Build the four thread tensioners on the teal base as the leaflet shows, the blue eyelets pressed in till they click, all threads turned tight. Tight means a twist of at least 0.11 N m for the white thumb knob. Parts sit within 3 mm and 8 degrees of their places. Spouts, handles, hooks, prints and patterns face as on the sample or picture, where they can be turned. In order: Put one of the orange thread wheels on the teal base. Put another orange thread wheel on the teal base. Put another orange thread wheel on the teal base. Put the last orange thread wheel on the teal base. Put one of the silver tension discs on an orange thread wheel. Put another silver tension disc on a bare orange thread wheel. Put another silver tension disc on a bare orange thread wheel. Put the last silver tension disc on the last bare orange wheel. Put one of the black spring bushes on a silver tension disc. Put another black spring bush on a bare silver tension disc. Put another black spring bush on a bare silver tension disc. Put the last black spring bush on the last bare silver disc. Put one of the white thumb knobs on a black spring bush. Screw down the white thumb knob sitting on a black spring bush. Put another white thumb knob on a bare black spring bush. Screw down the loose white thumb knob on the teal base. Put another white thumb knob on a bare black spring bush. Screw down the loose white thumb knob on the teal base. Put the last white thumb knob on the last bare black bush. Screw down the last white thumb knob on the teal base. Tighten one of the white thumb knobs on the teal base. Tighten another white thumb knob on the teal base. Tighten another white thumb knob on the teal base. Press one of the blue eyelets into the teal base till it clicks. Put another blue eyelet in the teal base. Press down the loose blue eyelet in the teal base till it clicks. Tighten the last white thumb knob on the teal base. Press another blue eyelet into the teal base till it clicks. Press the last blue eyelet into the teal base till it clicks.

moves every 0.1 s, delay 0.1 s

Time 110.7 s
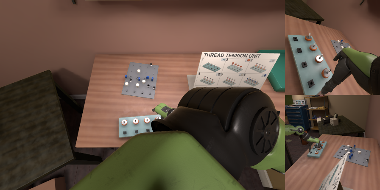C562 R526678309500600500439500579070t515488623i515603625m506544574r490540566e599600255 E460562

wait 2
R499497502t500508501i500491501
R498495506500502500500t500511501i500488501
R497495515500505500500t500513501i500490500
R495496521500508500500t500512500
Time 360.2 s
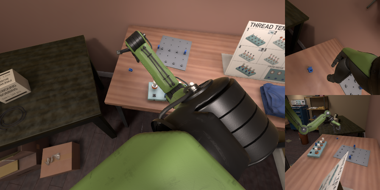C562 R496643386514599501488500599017t515525625i515569625m507543575r490540566e540620311 E460562

B500500520
R499500500 B500500537
R498500500 B500500546
R498500500 B500500543
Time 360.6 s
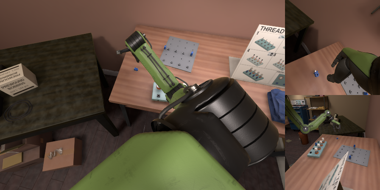C562 R495643386514599501488500599017t515525625i515569625m507543575r490540566e539620311 E460562

B500500528
hold
R502500500
hold
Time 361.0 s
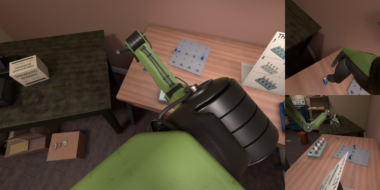C562 R495643386514599501488500599017t515525625i515569625m507543575r490540566e539620311 E460562

hold
hold
hold
hold
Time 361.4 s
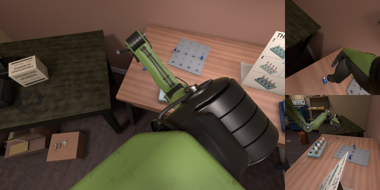C562 R495643386514599501488500599017t515525625i515569625m507543575r490540566e539620311 E460562

Rt500499500i500501500
Rt500492501i500510502
Rt500481502i500519502
Rt500470499i499528499
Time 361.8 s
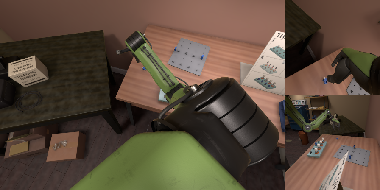C562 R495643386514599501488500599024t515520625i515576627m507543575r490540566e539620311 E460562

Rt501475498i501526496
Rt501484497
Rt500491498i501507498
hold
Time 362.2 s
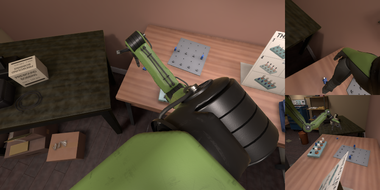C562 R495643386514599501488500599069t515491624i516605624m507543575r490540566e539620311 E460562

hold
hold
R501501500500498499500t500502501i499494502
R502503499500496497500t500510501i499483500
R503506499501492495500t500512501i500483497
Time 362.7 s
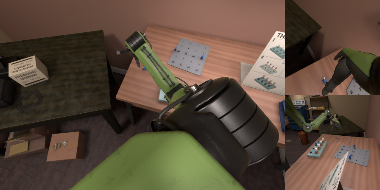C562 R496643386516599502485501599065t515490624i515598625m507543575r490540566e540620310 E460562

R503509499502488493500t500513501i500489494
R504510498503485492500i501489484
R504510497503485491500i501489486
R504510498503485491500t500501497i500495492
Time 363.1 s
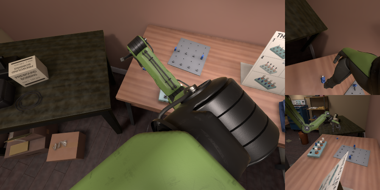C562 R498647386526596510465500594042t515504625i516578610m507543575r490540566e543622307 E460562

R504511498504485492500t500505493i500498497
R505511497504485492500t500510485
R505511497505485492500t501511484
R504510498505485493500t500507492i500498500
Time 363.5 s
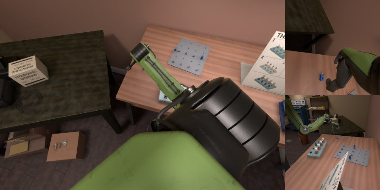C562 R500652385535591522445500584030t516514612i516576607m507543575r490540566e547623303 E460562

R504511498506485493500t500499504i501496499m500500498r500500498
R505511497506485493500t500501498i500500501m499500500r500499500
R505511497507486493500t500499499i500499500m499500500r500499500
R505511497507486494500t500503496i500498499m500500498r500500498
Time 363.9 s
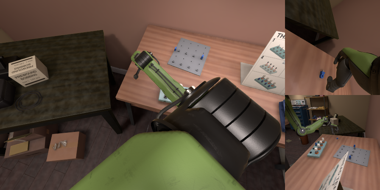C562 R503656385537584539428500569027t516516610i516574608m506543574r490540566e553624298 E460562

R505512497507486494500t500502497i500501500m501500500r500501500
R505512497508486494500m500500501
R505512497508486495500t500498500i500501500m500500501
R504512497508488496500t501500499i500501500r500500501
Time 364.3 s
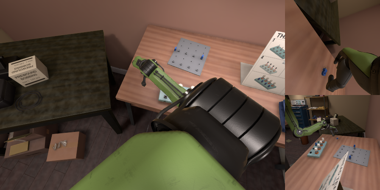C562 R505661384534575556415500552026t516518607i516575608m506543574r490541566e559624293 E460562

R503511498507490496500
R502509499505493497500t500501499
R501507499503496499500
R501504499501498500500
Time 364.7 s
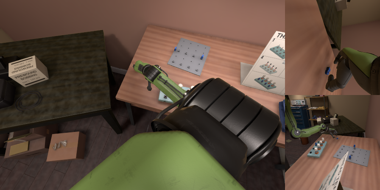C562 R506665384530570565409500543026t516518606i516575607m506543574r490541566e562624291 E460562

hold
hold
hold
R498504507498503501500
R498507513497506501500
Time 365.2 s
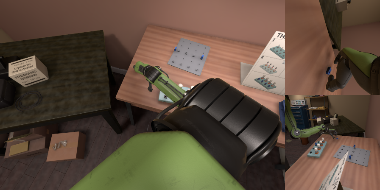C562 R506665384530569566409500542026t516518606i516575607m506543574r490541566e562624290 E460562

R500509513497505501500
R503509509
R504507506
R503505504500500500500
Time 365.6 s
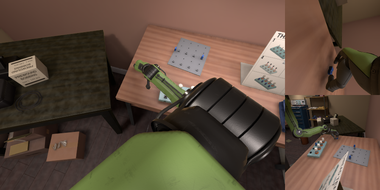C562 R506670389533572561412500547026t516518606i516575607m506543574r490541566e558625293 E460562

R502503503
R501502502500500500500
hold
hold
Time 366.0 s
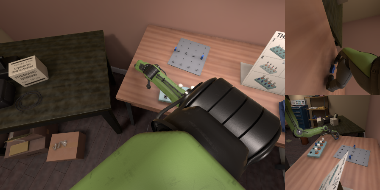C562 R507671390533572561412500548026t516518606i516575607m506543574r490541566e557624294 E460562

hold
hold
R500501501
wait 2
Rt501504500i500496500
Rt501505500i500495500
hold
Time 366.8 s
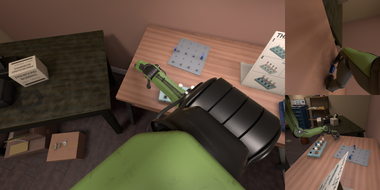C562 R507671391533572561412500548023t516520606i516573607m506543574r490541566e557624294 E460562

R501500500i501495500
Ri501495500
Ri501495500
Rt501503500i501495500
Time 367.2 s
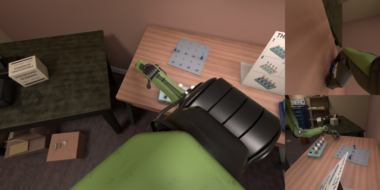C562 R507671391533572561412500548017t517523606i517568607m506543574r490541566e557624294 E460562

Rt500500499i500499500
Rt500503499i500498499m500500498r500500498
Rm500500497r500500497
Rt500504500i500496499m500500497
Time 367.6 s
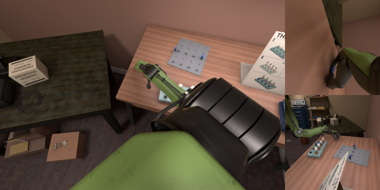C562 R507671391533572561412500548016t517524606i517567607m506543573r490541565e557624294 E460562

Ri501496499m500500497r500500497
R500501500t501503500m500500497r500500497
Rm500500497
Ri500497500m500500497r500500497
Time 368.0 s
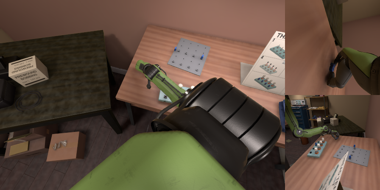C562 R507671391533572561412500548011t517527606i518564606m506543569r490541562e557624294 E460562

Rt501503500i500496500m500500497
Rt501502499m500501498r500501498
Rt501503499i501496499m500501498
Ri501495499r500501499
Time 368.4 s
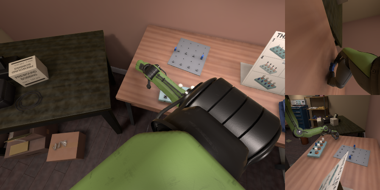C562 R507671391533572561412500548010t517529606i518563607m506544565r490541559e557624294 E460562

R500500501
R500497501500501500500
R500494500499502500500t500503500i500497500r500501499
R500495500496506502500
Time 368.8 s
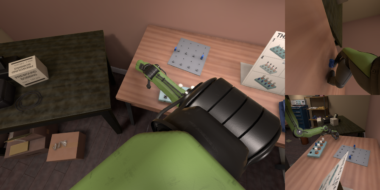C562 R507670391534572561412500548005t518531605i519558606m506544564r490542558e557624294 E460562

R500497501493511505500t500503500i500498500
R500499501491514507500t500504501i500497501m500499510r500498509
R500500501493512505500
Rt500503501i500496501
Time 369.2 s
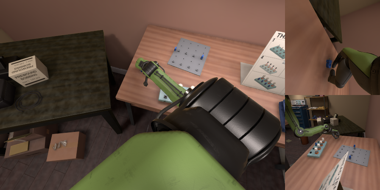C562 R508670390537580547422500562000t518536606i519555607m506543570r490541562e554624297 E460562

Rt500503500i501496500
R500499500t500498500i500504500
R500494500500501500500t499489500i498515500
R499487500500502500500t499482501i497522500
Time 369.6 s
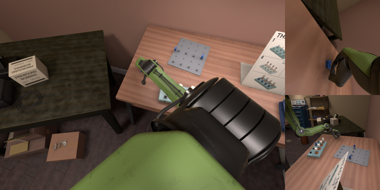C562 R508669390537581545423500564000t518537606i519555608m506543574r490541566e554624298 E460562

R491477498499504501500t499487500
R481469495497506503500t499490500
R469470492494506505500t500496500
R459477490492506507500
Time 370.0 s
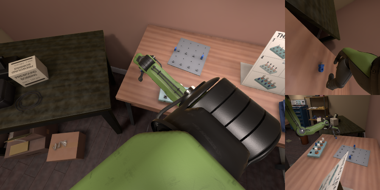C562 R502659389537584539428500569024t516520607i516575608m506543574r490541566e548624300 E460562

R455481489492504508500t500499500
R455482489492503508500
R460484490492503508500
R466486491494502507500
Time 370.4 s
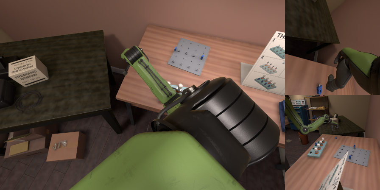C562 R483650384529592526432500573026t516518607i516575608m506543574r490541566e531625303 E460562

R475491493496501505500
R484494496497500503500
R492497498
hold
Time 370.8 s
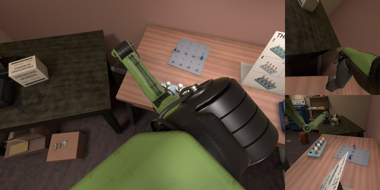C562 R473647381523595521433500574026t516518607i516575608m506543574r490541566e525625303 E460562

hold
hold
B500500494
B500500480
R501500500 B500500464
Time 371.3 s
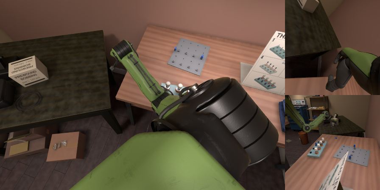C562 R473647381523595521433500574026t516518607i516575608m506543574r490541566e526625303 E460562

B500500450
R502500500500501500500 B500500439
B500500432
B500500430
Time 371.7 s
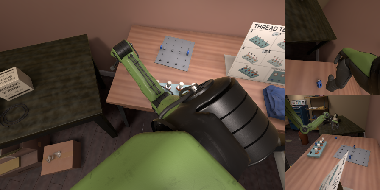C562 R473647381523595520433500575026t516518607i516575608m506543574r490541566e525625303 E460562

B500500433
B500500439
B500500448
R499500500500500500500 B500500461
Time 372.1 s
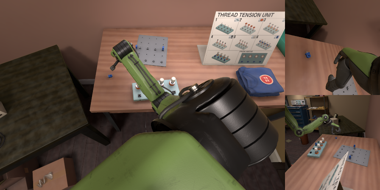C562 R473647381523595520434500575026t516518607i516575608m506543574r490541566e526625303 E460562

B500500477
hold
R498499500
hold
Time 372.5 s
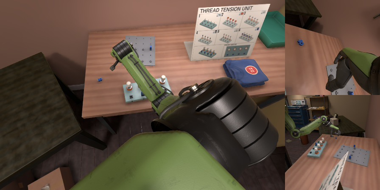C562 R473647381523595520434500575026t516518607i516575608m506543574r490541566e524625303 E460562

R500500500
hold
hold
hold
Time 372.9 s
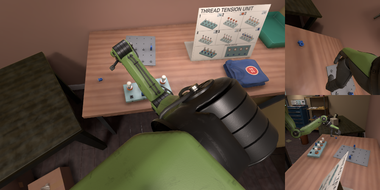C562 R473647381523595520433500575026t516518607i516575608m506543574r490541566e524625303 E460562

R495503498499500501500
R490506495498500502500
R481512491496500505500
R472517487494501507500
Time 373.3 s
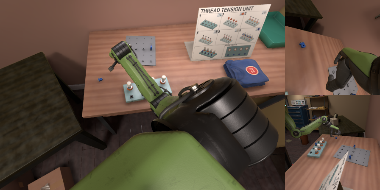C562 R470649380521596518434500575026t516518607i516575608m506543574r490541566e523625303 E460562

R468520485493501507500
R466521485494501508500
R466521484494502508500
R468520484493502508500
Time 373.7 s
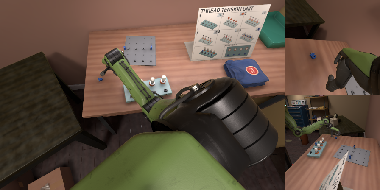C562 R455658373510599508435500576026t516518607i516575608m506543574r490541566e515625298 E460562

R472519486495502507500
R477517489496502506500
R486514493
R493509497499500501500
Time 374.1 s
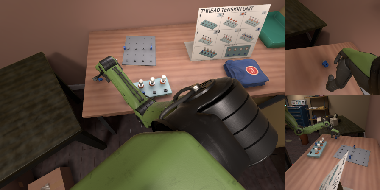C562 R444666368501600500437500578026t516518607i516575608m506543574r490541566e508625295 E460562

R498505499
hold
hold
R500500499
hold
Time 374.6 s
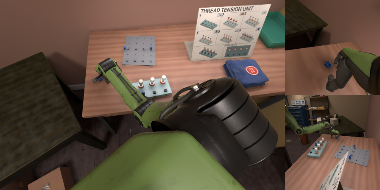C562 R443668367500600500437500578026t516518607i516575608m506543574r490541566e507625294 E460562

hold
R499505498500500500500
R497509496
R498509497500499500500
R499507499
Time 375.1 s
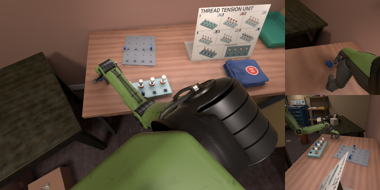C562 R443670366500600500437500578026t516518607i516575608m506543574r490541566e507625294 E460562

R500504498
R500501497
R500500496
R500500496500499500500
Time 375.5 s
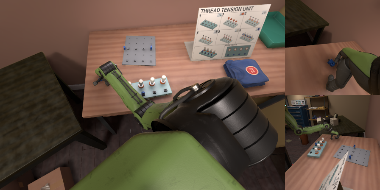C562 R442672365500600500436500577026t516518607i516575608m506543574r490541566e507626293 E460562

R500500496
R500500496
R501500495
R501500495500499500500
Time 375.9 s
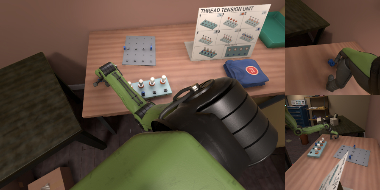C562 R442672364500600500436500576026t516518607i516575608m506543574r490541566e508626292 E460562

hold
R500499500
R500497502
R500495503500501500500
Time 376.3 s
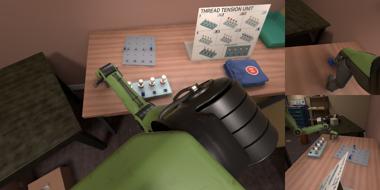C562 R443672363500600500435500576026t516518607i516575608m506543574r490541566e508627291 E460562

R500491502
R500489501
R499492501
hold
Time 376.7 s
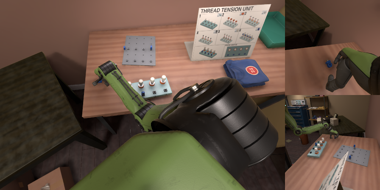C562 R443668364500600500436500576026t516518607i516575608m506543574r490541566e508626292 E460562

R500500500
hold
R500501499
R500505499
R500509498
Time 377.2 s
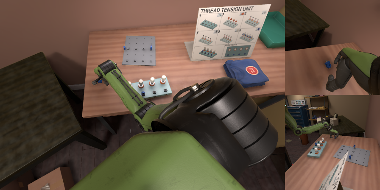C562 R443668364500600500436500576026t516518607i516575608m506543574r490541566e508626291 E460562

R500510498
R500508499
R500504499500499500500
R500501497
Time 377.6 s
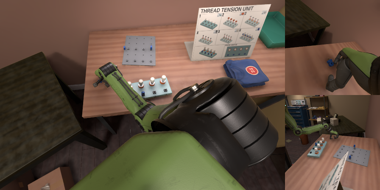C562 R443672363500600500435500576026t516518607i516575608m506543574r490541566e508627291 E460562

R500500496
R500500495500499500500
R500500495
R500500495500499500500
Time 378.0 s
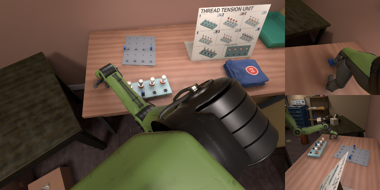C562 R443672361500600500434500575026t516518607i516575608m506543574r490541566e508627289 E460562

R500500495500499500500
R500500496500499500500
hold
R499499499
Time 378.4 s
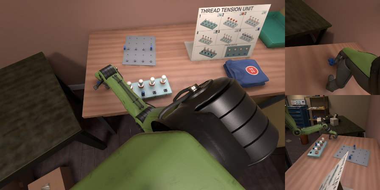C562 R443672360500600500433500575026t516518607i516575608m506543574r490541566e509628288 E460562

R499497501
R500495502
R500491503
R500488502
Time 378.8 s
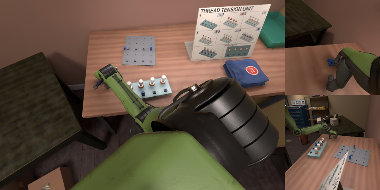C562 R443671360500600500433500575026t516518607i516575608m506543574r490541566e508628288 E460562

hold
R501498500500500500500
hold
R500500500
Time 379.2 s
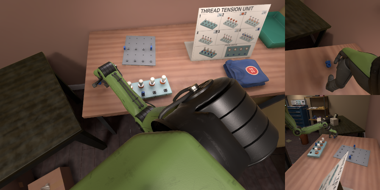C562 R443668360500600500433500575026t516518607i516575608m506543574r490541566e508627289 E460562

Rt500501500
R499500500501498499500t500503499i500497499m500500499r500500499
R498500500502496498500t500502500i500498500m499500500r500499500
R497499500504491496500t500502499i500498499m500500499r500500499
R496499500506487495500t500499500i500500501m500500501r500500501
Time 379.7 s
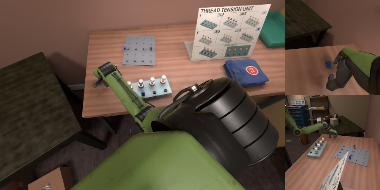C562 R442668360502600502430500571023t516520606i517573607m506543574r490540566e507627289 E460562

R496500500508486494500t500499500
R496500500508485494500t500500501i500501500
R496499500509485494500
R496499500510486495500
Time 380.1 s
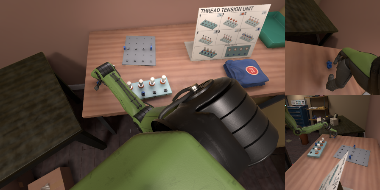C562 R441667361509599513418500557023t516520606i517573608m506543575r490540567e506627289 E460562

R496499499510486496500t500500499
R495499499510486496500
R495500500511486496500
R495500500512487496500
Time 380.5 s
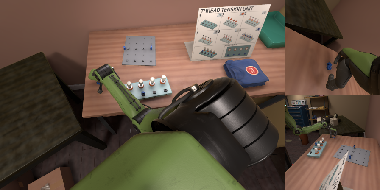C562 R439667362511594533406499535023t516520606i517574607m506543575r490540567e505627286 E460562

R495500500512488497500
R495499500513488497500
R496500499512490498500
R496500499510492499500
